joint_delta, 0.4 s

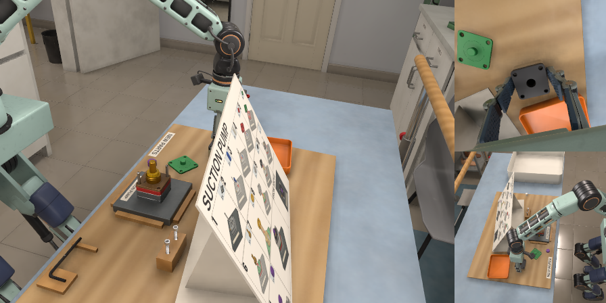R joints -20 43 3 82 -2 55 24, 562 225 42, -1 1 -100, 1 100 1, 68. Torso joints 279. Base. Camera 778 -587 569, -20 82 -54, 96 27 6

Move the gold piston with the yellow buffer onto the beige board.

R506432502536503531495500
